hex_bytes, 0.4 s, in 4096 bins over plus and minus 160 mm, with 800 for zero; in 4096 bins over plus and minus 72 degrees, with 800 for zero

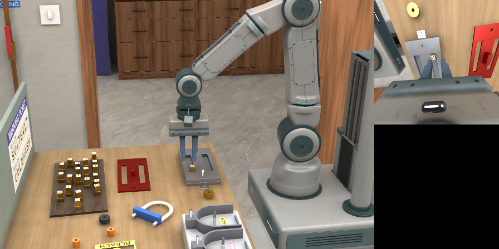R 5 668 1353, 0 100 0, -100 0 -8, 21. Base. Camera 737, 0 39 92, 100 0 0

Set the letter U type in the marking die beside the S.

7FCD0672E7FC803AD1CEE800800800
